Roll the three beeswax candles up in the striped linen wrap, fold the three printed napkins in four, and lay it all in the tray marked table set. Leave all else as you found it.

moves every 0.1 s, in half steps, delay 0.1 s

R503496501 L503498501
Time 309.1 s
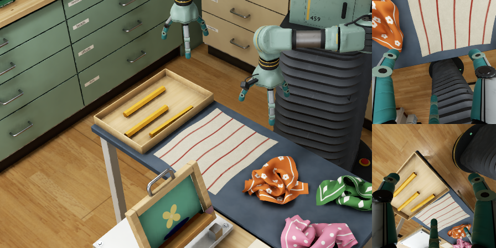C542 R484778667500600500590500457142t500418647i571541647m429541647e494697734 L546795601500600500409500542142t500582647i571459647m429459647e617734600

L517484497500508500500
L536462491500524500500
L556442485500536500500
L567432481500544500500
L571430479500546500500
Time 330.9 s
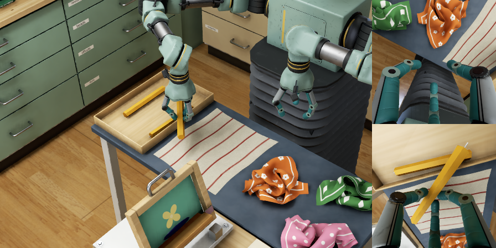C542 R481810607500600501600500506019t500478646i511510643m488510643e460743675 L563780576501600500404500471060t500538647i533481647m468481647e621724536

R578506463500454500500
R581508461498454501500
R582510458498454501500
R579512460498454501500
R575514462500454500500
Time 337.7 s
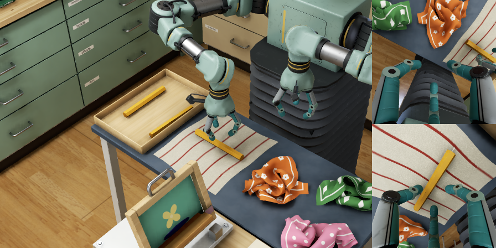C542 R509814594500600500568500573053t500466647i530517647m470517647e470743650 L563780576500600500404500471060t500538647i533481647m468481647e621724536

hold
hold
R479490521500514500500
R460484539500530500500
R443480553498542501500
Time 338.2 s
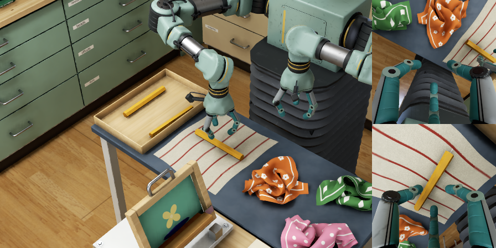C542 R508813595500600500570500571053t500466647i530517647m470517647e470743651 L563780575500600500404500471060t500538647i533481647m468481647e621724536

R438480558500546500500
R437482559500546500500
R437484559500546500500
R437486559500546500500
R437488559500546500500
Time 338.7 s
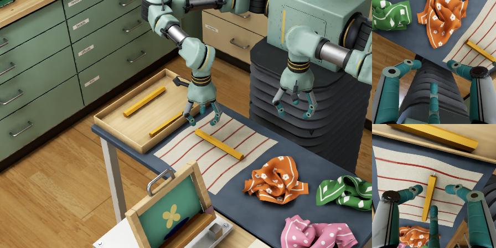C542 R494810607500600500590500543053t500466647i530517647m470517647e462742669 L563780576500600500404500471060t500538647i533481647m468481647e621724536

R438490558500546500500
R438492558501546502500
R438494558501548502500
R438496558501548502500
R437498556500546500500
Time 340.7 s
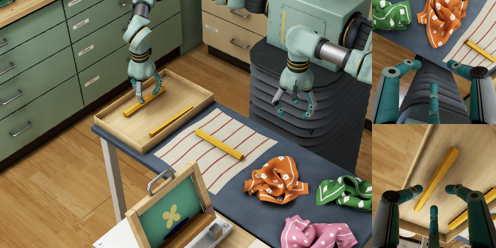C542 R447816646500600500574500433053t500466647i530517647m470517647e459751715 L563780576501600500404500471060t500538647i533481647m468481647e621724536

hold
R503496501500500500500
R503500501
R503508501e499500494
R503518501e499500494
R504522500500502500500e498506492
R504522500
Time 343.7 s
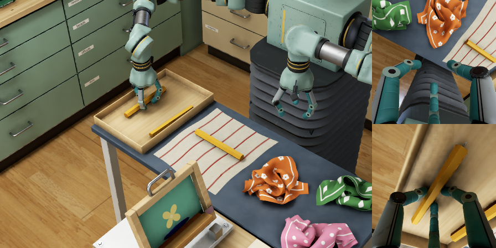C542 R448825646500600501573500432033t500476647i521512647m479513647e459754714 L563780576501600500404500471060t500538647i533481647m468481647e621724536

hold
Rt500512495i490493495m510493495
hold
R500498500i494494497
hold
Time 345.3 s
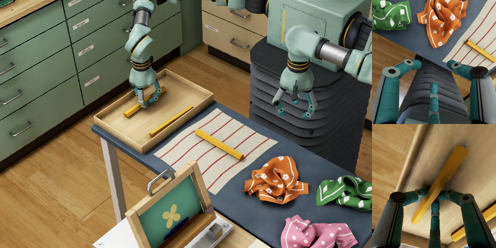C542 R447824646500600501573500432020t500478646i512511643m488511643e459754714 L563780576501600500404500471060t500538647i533481647m468481647e621724536

R506452499497498499500
R510450497
R513454495
R514460492500496500500
R519470489498484505500
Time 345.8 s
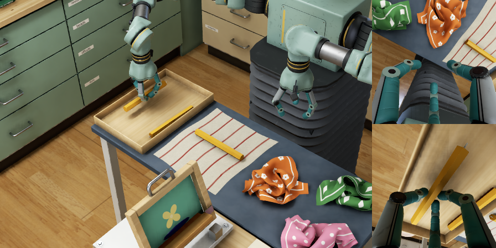C542 R448817645500600499574499433019t500478646i511510643m489510643e459751715 L563780576501600500404500471060t500538647i533481647m468481647e621724536

R528476484496470509500
R540480477495460512500
R554482470493456513500
R565482461493454513500
R575484453493454513500
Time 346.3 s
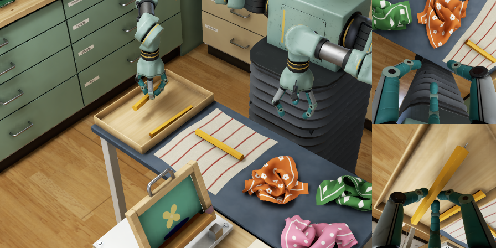C542 R455813641494600496587503450019t500478646i511510643m489510643e459749714 L563780576501600500404500471060t500538647i533481647m468481647e621724536

R584486449493454513500e493484451
R589488446494456515500e493484438
R590490445493456513500
R590490443493454513500
R584492446493454513500
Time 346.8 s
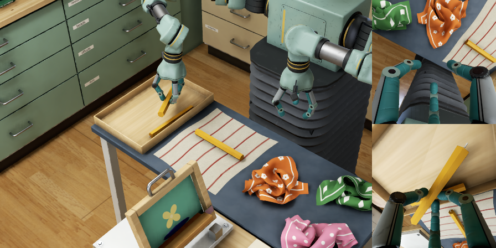C542 R471810630487599489597510480019t500478646i511510643m489510643e458746705 L563780576501600500404500471060t500538647i533481647m468481647e621724536

R581494448493454513500
R576496451495458516500
R573498450496460518500
R575502449498462522500
R575504446498462522500
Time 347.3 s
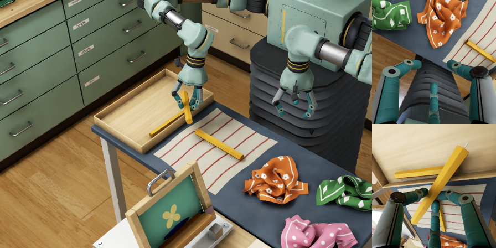C542 R486810619481596481597521509019t500478646i511510643m489510643e458744690 L563780576501600500404500471060t500538647i533481647m468481647e621724536

R577506445499462523500e522482384
R577508445498464522500e532480381
R575508446499464523500
R572510448498464522500
R568512450499462523500
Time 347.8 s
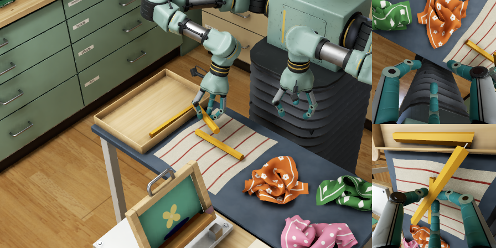C542 R501812608472592474587536533019t500478646i511510643m489510643e463741667 L563780576501600500404500471060t500538647i533481647m468481647e621724536

R564514455498462522500
R555516462499462523500
R547516469498464522500
R536518478498464522500
R525518484498466522500
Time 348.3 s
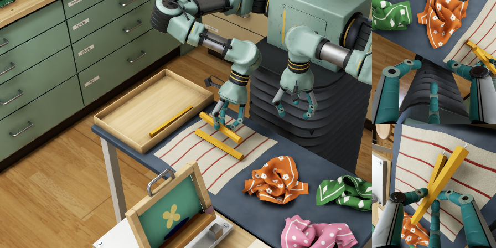C542 R513815599466587465570548553019t500478646i511510643m489510643e472739647 L563780576500600500404500471060t500538647i533481647m468481647e621724536

R513520490500474516500
R504522495
R498526497
R494528497
R494520497
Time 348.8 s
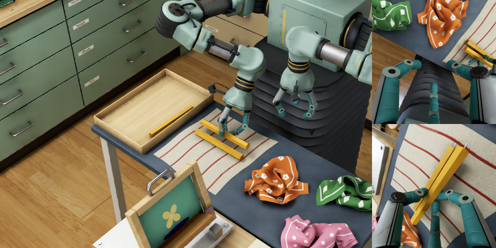C542 R514820597464584460557554562019t500478646i511510643m489510643e476740641 L563780576500600500404500471060t500538647i533481647m468481647e621724536

R497510499
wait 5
R499498503
hold
hold
R499500503
R500502504
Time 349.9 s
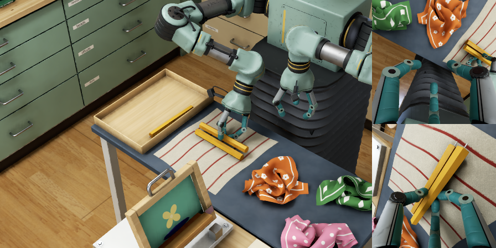C542 R514822596464584460557554562019t500478646i511510643m489510643e476742641 L563780576500600500404500471060t500538647i533481647m468481647e621724536

R500504504
R500504504
R501504502
R501506502
R501506502
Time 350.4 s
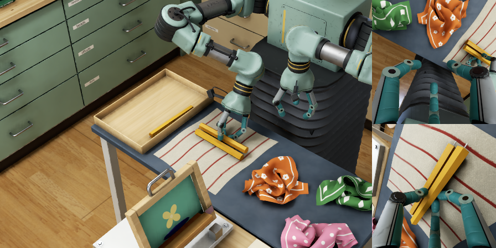C542 R514823597464584460557554562019t500478646i511510643m489510643e476743641 L563780576500600500404500471060t500538647i533481647m468481647e621724536

R501506502
R501504502
R501504502
R499504503
hold
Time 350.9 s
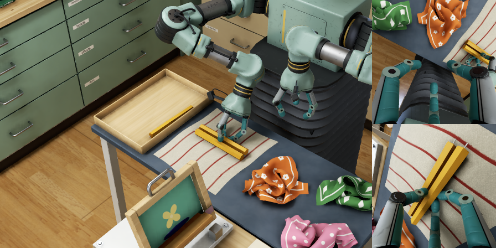C542 R514825597464584460557554562019t500478646i511510643m489510643e476744641 L563780576500600500404500471060t500538647i533481647m468481647e621724536

R499498503
hold
hold
hold
R501498502
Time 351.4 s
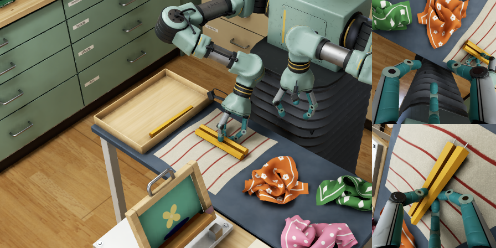C542 R514825597464584460557554562019t500478646i511511643m489510643e476744641 L563780576500600500404500471060t500538647i533481647m468481647e621724536

hold
Rt500510496i497495498m503495498
Rt500505498i502497500m498497500
Rt500499500i508501503m492501503
Rt500497501i510502504m490502504
R499496503i511502503m490502503
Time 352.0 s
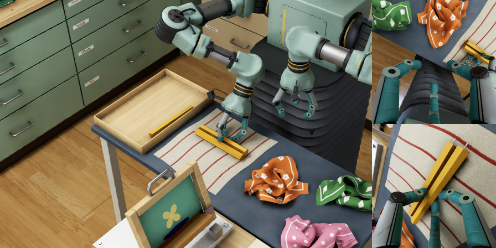C542 R514825597464584460557554562024t500477646i514512645m485511644e476744641 L563780576500600500404500471060t500538647i533481647m468481647e621724536

Rt500497501i509501502m492501502
Rt500499500i507502502m493502502
Ri505502502
R501496502t500494500i509505501m491505501
R501496502t500494500i510506500m491505500
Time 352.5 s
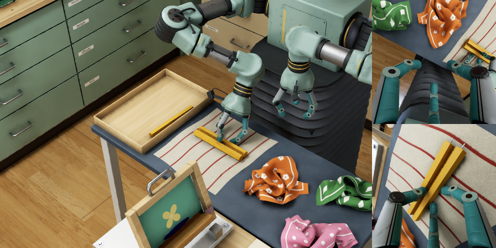C542 R514825597464584460557554562036t500475647i523512647m477512647e476744641 L563780576500600500404500471060t500538647i533481647m468481647e621724536

R501494502m491506500
R502494503i506505500
R502492503m497503500
R502490503i501503500m499502500
R500486504502500499500t500497500i501502500
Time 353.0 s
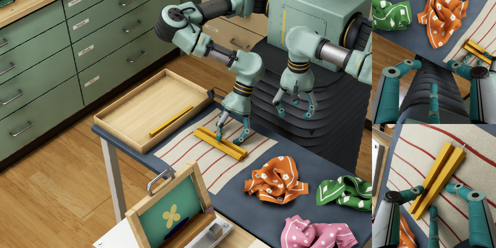C542 R514824597464584460557554562054t500469647i532518647m468518647e476744641 L563780576500600500404500471060t500538647i533481647m468481647e621724536

R501480506504500495500i498499500m502499500
R500470509508500493500i497498500m503499500
R500460512510500490500
R499450514510500490500
R498442517512500489500
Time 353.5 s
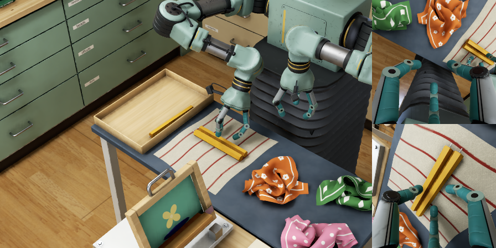C542 R514819598467587464559549564053t500466647i530517647m470517647e474741644 L563780576500600500404500471060t500538647i533481647m468481647e621724536

R498446517510500490500
R500462512
hold
hold
hold
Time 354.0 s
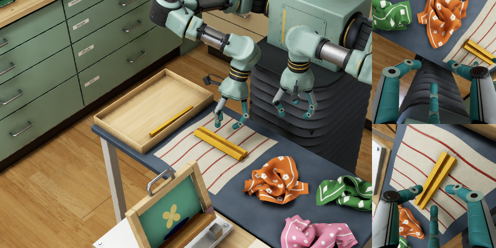C542 R514811600472591469562542567052t500466647i529517647m471517647e472735649 L563780576500600500404500471060t500538647i533481647m468481647e621724536

hold
R485494511500514496500
R469490518500526491500
R456488524500538484500
R452488525499542482500
R453488526499542482500
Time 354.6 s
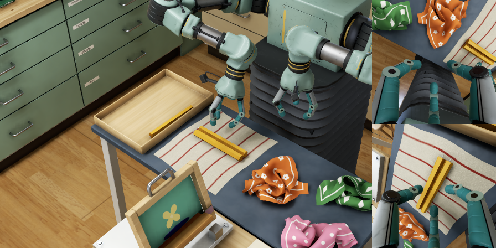C542 R510810602472592472570539559052t500466647i529517647m471517647e469736654 L563780576500600500404500471060t500538647i533481647m468481647e621724536

R455490525499542482500
R455492525501542481500
R455494523501542481500
R455494523501544481500e481512552
R455494523500544484500
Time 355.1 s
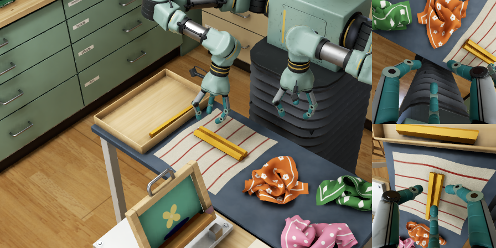C542 R500809607477595480589529536052t500466647i529517647m471517647e463739666 L563780576500600500404500471060t500538647i533481647m468481647e621724536

R455494523500542484500
R457496522499542482500
R457498522499542482500
R456498520499542482500
R458498519501542486500
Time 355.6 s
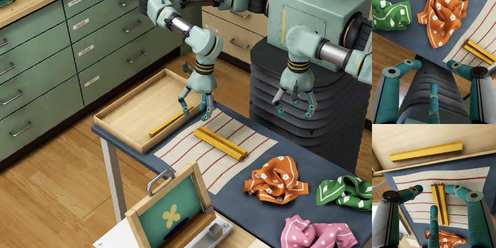C542 R492809611484598486598517507052t500466647i529517647m471517647e460742676 L563780576500600500404500471060t500538647i533481647m468481647e621724536

R461500520502542487500
R461502520504544491500
R461506520506544490500
R461508517506542490500
R461512517506542490500
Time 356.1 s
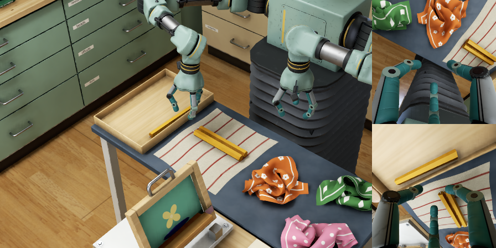C542 R483809615490599491597508478052t500466647i529517647m471517647e458745683 L563780576500600500404500471060t500538647i533481647m468481647e621724536

R461514517504542491500
R461516517504542491500
R463518516504542491500
R463520516505542493500
R465522515505542493500
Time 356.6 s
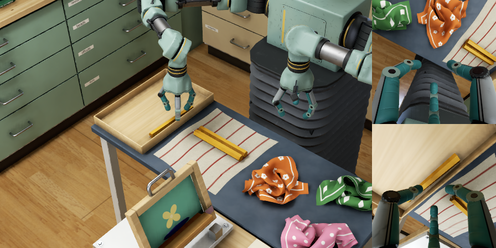C542 R475813618495600497587503451052t500466647i529517647m471517647e457749687 L563780576500600500404500471060t500538647i533481647m468481647e621724536

R467522514505540493500
R476516511503530494500
hold
hold
hold
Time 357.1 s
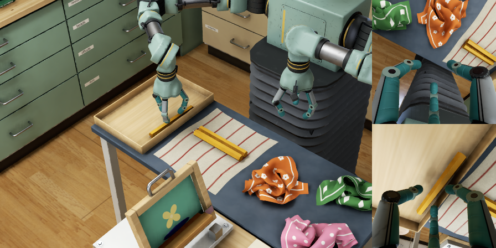C542 R469817620500600501573500431052t500466647i529517647m471517647e457752689 L563780576501600500404500471060t500538647i533481647m468481647e621724536

hold
hold
hold
R502498499
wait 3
R503498501
R504502500
R504506500500502500500
R504510500
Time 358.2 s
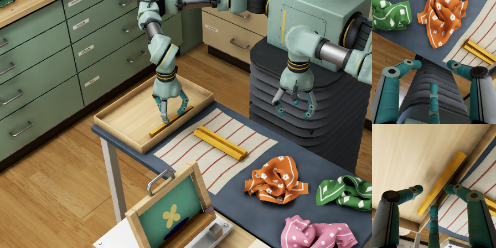C542 R469817620500600501572500431052t500466647i529517647m471517647e457752689 L563780576500600500404500471060t500538647i533481647m468481647e621724536

R504510500498504501500
R504510500
R504508500
R503508501
R503508501
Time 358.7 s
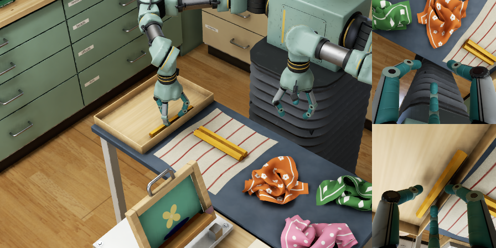C542 R470820620500600500571500430052t500466647i529516647m471517647e457754689 L563780576500600500404500471060t500538647i533481647m468481647e621724536

R503508501
R503496501
Ri501503501
Ri501504501
hold
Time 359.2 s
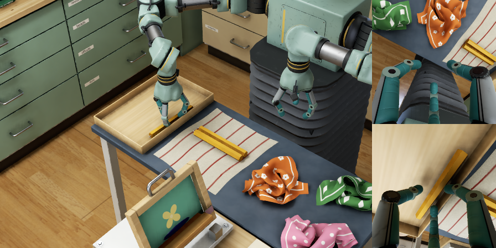C542 R470820620500600500571500430051t500466647i529515647m471517647e457755689 L563780576501600500404500471060t500538647i533481647m468481647e621724536

hold
Ri501504500
hold
R501498502
R497498504
R497498506
R495498507
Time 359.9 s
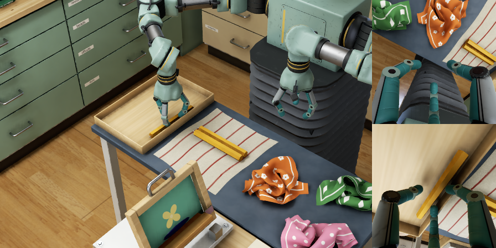C542 R469820620500600500571500430053t500466647i530518647m471517647e457754689 L563780576501600500404500471060t500538647i533481647m468481647e621724536

R495500507i500499500
R495500507
R495500507i500498500
R493500508i499498500
R493502508
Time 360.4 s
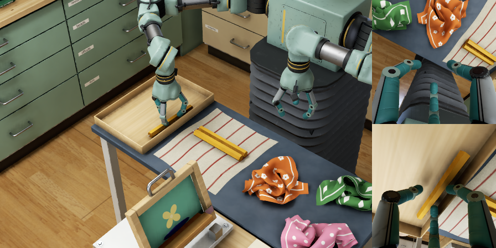C542 R468820621500600500571500430053t500466647i530518647m471517647e457755691 L563780576500600500404500471060t500538647i533481647m468481647e621724536

R491506509500498500500m500499500
R491508512
R491508512
R491508512500498500500
R491508509
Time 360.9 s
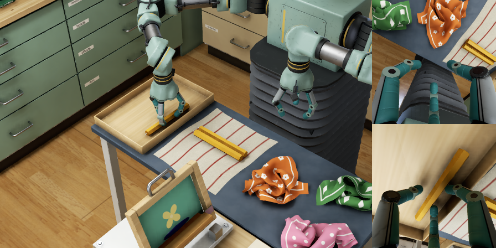C542 R466822623500600500572500430052t500466647i529517647m471517647e457755693 L563780576500600500404500471060t500538647i533481647m468481647e621724536

R491508509500498500500
R493506508500498500500
R494506510
R494504510500498500500
R494504510500498500500i501500500
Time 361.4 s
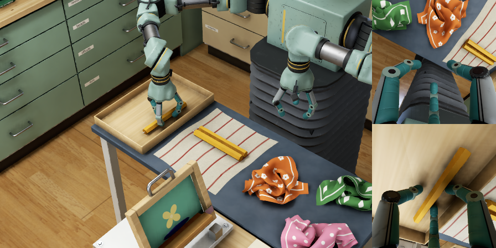C542 R464824625500600500573500431052t500466647i529517647m471517647e457756694 L563780576500600500404500471060t500538647i533481647m468481647e621724536

R493504508
hold
hold
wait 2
Rt500509500i493495500m508496500
Rt500512500i489494500m511494500
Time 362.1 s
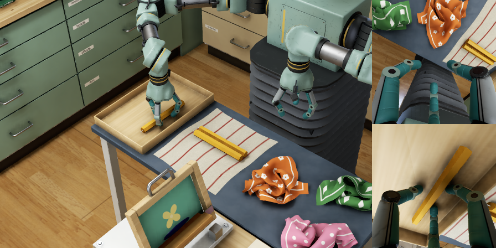C542 R463825626500600500573500432052t500466647i530517647m471517647e457757696 L563780576501600500404500471060t500538647i533481647m468481647e621724536

R503498501t500511500i489494500
Rt500504498i495497498m505497498
Rt500507497i492495496m508495496
Rt500511495i489492494m512492494
R503496501
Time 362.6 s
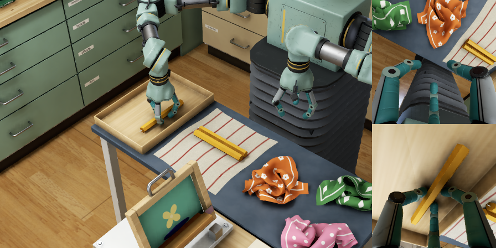C542 R463825626500600500573500432031t500476646i520512646m481512646e457757696 L563780576501600500404500471060t500538647i533481647m468481647e621724536

Rt500511496i491493495m510492495
Rt500511496i493494497
R503496501
R504496500i496495498
hold
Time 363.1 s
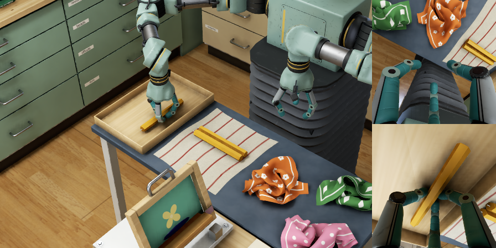C542 R463825626500600500573500432019t500477646i512509643m489509643e457757696 L563780576501600500404500471060t500538647i533481647m468481647e621724536

hold
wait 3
R504498500
hold
hold
hold
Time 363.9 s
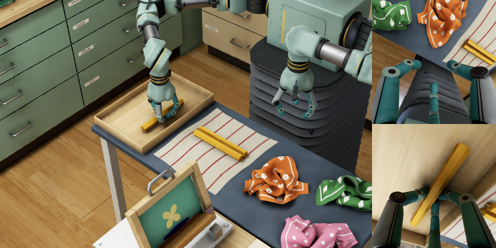C542 R463825626500600500573500432019t500477646i512509643m489509643e457757695 L563780576501600500404500471060t500538647i533481647m468481647e621724536

hold
R503480501500498500500
R503462501
R503450501
R504448500501496502500
R505454502
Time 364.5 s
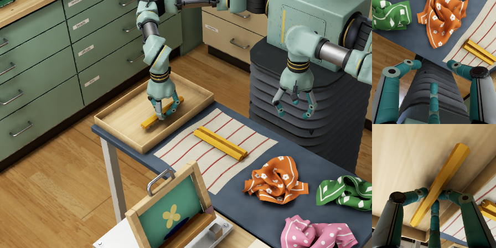C542 R464821626500600500574500432019t500477646i512509643m489509643e457755696 L563780576501600500404500471060t500538647i533481647m468481647e621724536

R507462501501494502500
R510470497500484500500
R517476493500472500500
R526480485500462500500
R535482480500456500500
